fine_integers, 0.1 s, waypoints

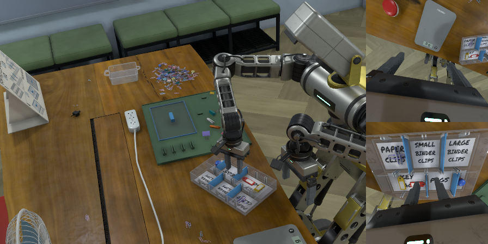R 417 -94 74, 0 1 -100, 52 -85 -1, 37. L 397 282 280, 0 0 -100, 0 -100 0, 110. Base. Camera 979 1120 1238, -25 -78 -57, -92 37 -10
41698,-9377,7380,-30163,-8529,-79,3743,39735,28166,28040,31404,-4,2,11000,0,0,0

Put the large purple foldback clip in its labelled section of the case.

41214,-14804,7580,-29700,-10249,-6,4343,39746,28075,28083,31413,-2,5,11000,-101,5,0
